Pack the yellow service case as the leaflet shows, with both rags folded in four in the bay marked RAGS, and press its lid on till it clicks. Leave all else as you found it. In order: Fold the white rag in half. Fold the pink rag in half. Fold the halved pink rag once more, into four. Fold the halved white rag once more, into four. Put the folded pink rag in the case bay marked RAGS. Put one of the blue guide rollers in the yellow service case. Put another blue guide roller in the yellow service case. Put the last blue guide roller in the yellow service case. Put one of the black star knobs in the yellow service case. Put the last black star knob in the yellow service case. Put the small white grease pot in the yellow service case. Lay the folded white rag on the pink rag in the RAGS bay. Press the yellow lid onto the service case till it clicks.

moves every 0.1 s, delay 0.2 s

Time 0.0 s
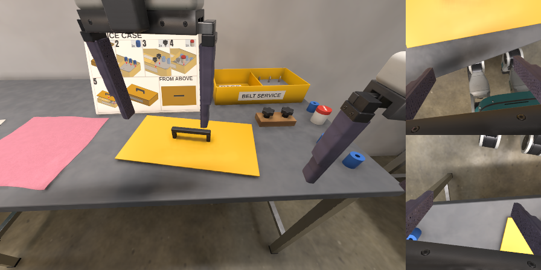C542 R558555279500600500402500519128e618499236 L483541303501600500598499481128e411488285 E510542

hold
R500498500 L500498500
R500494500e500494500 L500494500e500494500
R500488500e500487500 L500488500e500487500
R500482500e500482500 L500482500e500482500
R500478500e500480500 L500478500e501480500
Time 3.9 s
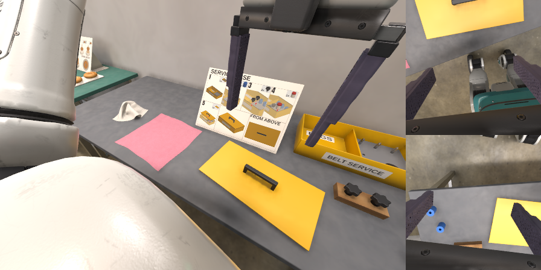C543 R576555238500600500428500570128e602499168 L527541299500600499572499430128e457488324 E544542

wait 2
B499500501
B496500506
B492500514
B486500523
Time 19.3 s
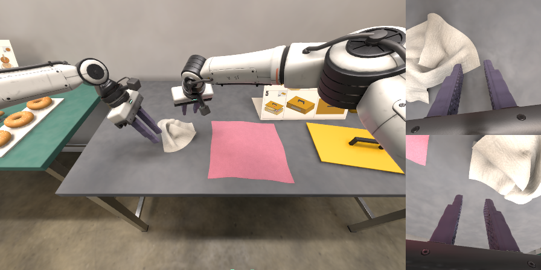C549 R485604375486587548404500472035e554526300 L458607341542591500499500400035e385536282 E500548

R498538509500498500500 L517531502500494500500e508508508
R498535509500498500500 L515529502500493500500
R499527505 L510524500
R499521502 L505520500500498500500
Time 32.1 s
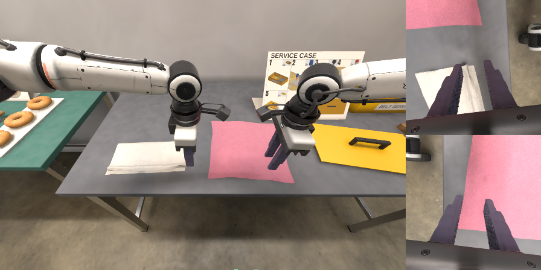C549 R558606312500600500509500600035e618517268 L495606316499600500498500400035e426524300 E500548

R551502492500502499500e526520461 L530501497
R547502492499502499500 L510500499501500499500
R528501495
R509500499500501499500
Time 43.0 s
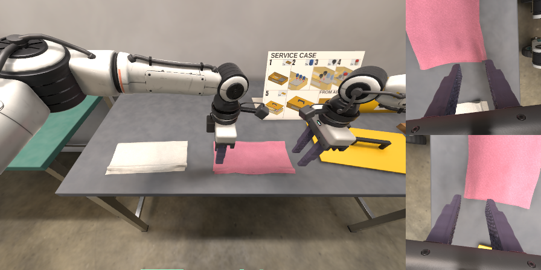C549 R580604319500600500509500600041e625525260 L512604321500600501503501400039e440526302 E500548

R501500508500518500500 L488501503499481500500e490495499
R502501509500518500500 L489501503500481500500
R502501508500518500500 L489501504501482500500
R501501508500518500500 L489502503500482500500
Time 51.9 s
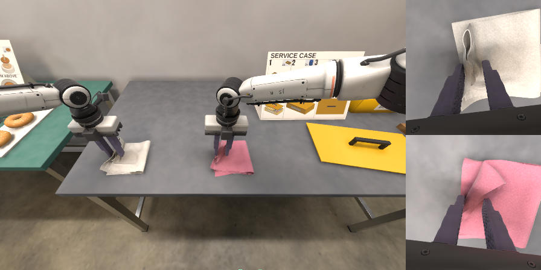C549 R515623333500600500600500497030e576528298 L414623332500600500600500504030e377531273 E500548

R474500501 L474500499
R478492500 L478491499
R485482500 L484480499
R494469500 L493469500e497488493
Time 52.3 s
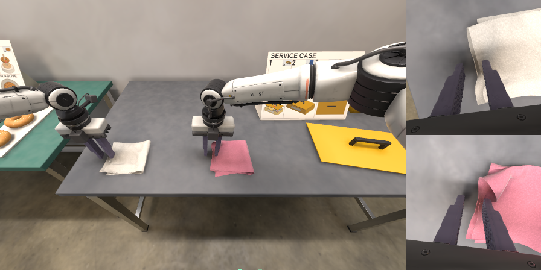C549 R505623334500600500600500497030e567529300 L404623332500600500600500504030e373532267 E500548

R506465501500500500530 L506466499500500500530
R523473503 L523473497
R538484505 L538483496
R548491506 L548491496
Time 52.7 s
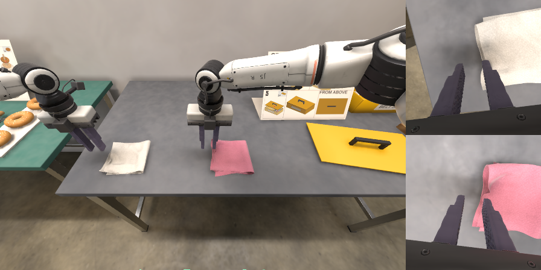C549 R508610335500600501600500497030e571522299 L407610331500600501600500504040e373527266 E500548

R553495506e540494487 L553495495e518490522
R554496506e539495485 L554496495
R553496506e536497484 L554496495
R553496506 L554496495
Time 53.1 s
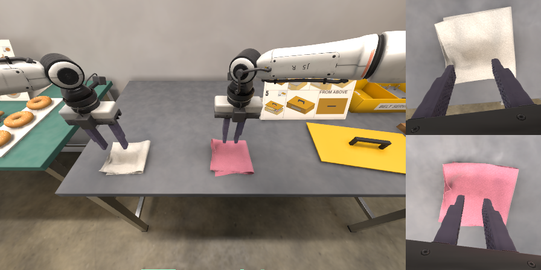C549 R530606337500600501600500497030e588520293 L429606329500600500600500504060e380523274 E500548

R545497505 L545497496
R524498503 L524498498
R506499501
hold
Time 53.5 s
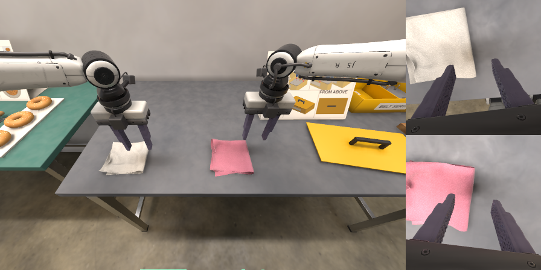C549 R547605339500600500600500497060e599520287 L447605327500600500600500504060e388521283 E500548

hold
hold
hold
hold
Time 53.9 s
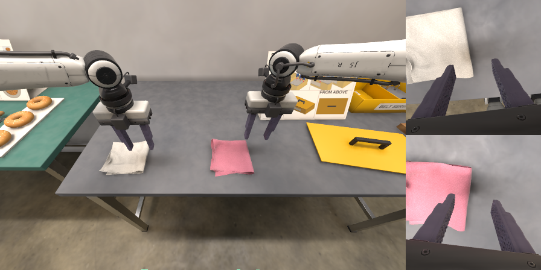C549 R548605339500600500600500497060e599520287 L447605327500600500600500504060e388521282 E500548

R493512495500500501500 L493512504500500501500
R487524490500500502500 L488524509500500502500
R485529488500500502500 L485529511500500503500
R485528488500500503500 L486528511
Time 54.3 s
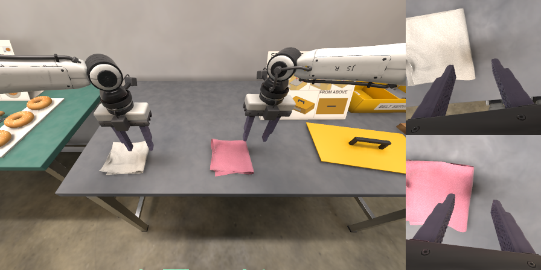C549 R544612336498600500600502497060e599522288 L443612330498600500600502504060e389523283 E500548

R487526489 L488525509500500502500e504508505
R491522493 L491522506
R495518496500500501500 L495517504
R498515498 L498515501
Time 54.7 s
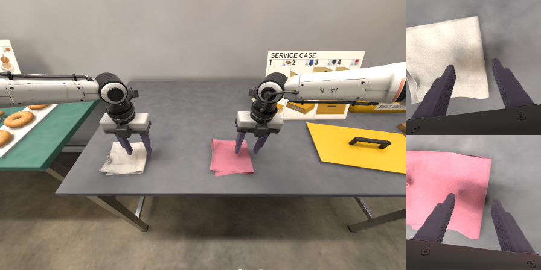C549 R539621332496600500600504497060e598527290 L439621333496600500600504504060e390528285 E500548

R500513500 L500513500
R500512501500500500485 L500511500500500500485
R497507500 L497507500
R494504500500500500470 L494503500500500500470
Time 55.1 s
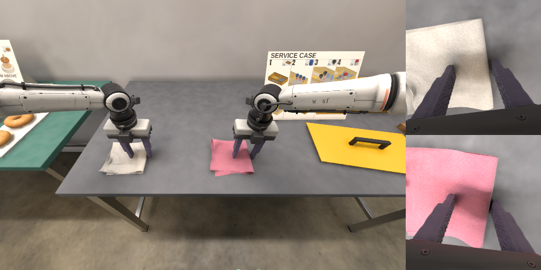C549 R539627332496600500600504497060e597530291 L438627333496600500600504504059e391531286 E500548

R492504500 L493503500
R493504500499500500465 L493503499500500500490
R495504500 L491503499500500500490
R493505500500500499492 L491504499499500500490
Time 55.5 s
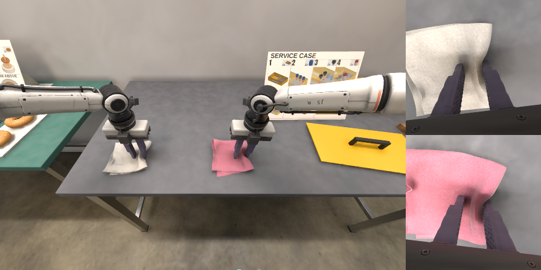C549 R536627332495600500600505497017e595531292 L436627334495600500600505504020e389531285 E500548

R492505500500500499492 L490504499499500500490
R492505499499500500495 L491504499500500500494
R495505499499500500495 L494504499500500500494
hold
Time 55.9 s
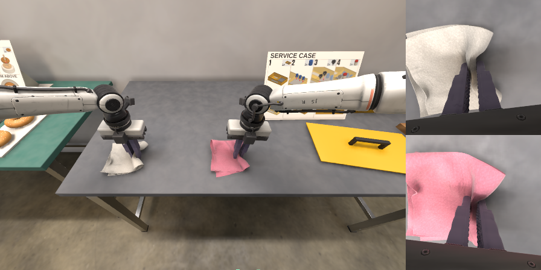C549 R533627333495600500600505496007e593531293 L433627334496600500600504504005e387531284 E500548

L497504499499500501500
hold
R499502499 L498501500499500501490
R499499499 L497497500
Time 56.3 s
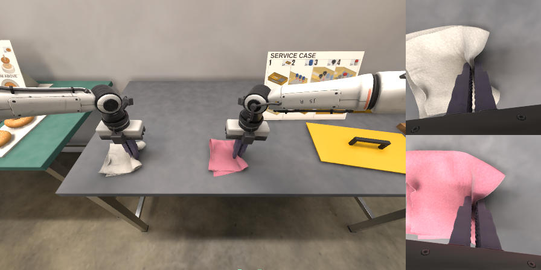C549 R532627333495600500600505496007e592531293 L432627333496600500600504504004e387531284 E500548

R496489500 L495488500
R493480500 L493480499e494489493
R494484500 L495485499
R498495499500500500490
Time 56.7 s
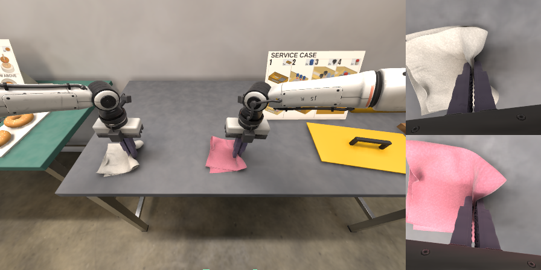C549 R530621332495600500600505497005e592529293 L430621333495600500600505504004e386529282 E500548

L500500500
hold
L500499500
hold
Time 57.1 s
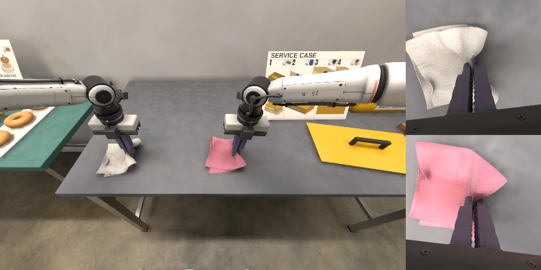C549 R530621332495600500600505497004e592528293 L430621333495600499600505504004e385528281 E500548

hold
hold
R497481500e498488499 L497483500
R493462501e496478498 L493465500
R491454500 L492457499500500499500
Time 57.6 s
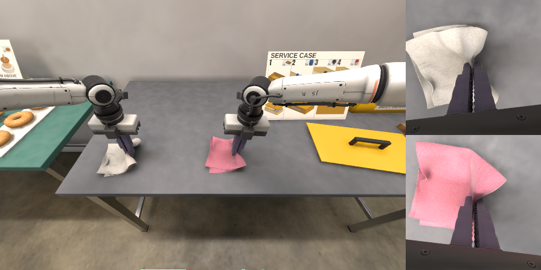C549 R529615332495600500600505496004e592526292 L429616333495600500600505504004e385527280 E500548

R491456499 L492458499
R491458497 L493459499
R490458493 L495459499e499483493
R486461482500500499500 L504457498
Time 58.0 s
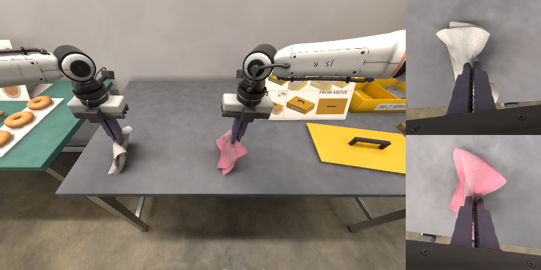C549 R526599332495600500600505496004e591517291 L426600333496600500600504504004e381521275 E500548

R483465471500500498500 L513455496500500499500
R481467464 L519454495500500498500
R481467461499500499500 L522453495500500498500
R481467461499500498500 L523453495500500498500e513479502
